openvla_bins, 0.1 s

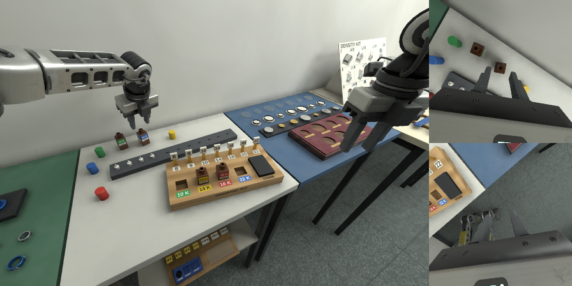R 308 5 373, 0 78 63, 100 -3 3, 40. L -257 -71 595, -29 55 78, 69 -45 57, 40. Base. Camera 1240, 0 -78 -63

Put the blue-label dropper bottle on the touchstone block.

128 128 128 128 128 128 93 127 129 131 129 127 128 93 128 128 128
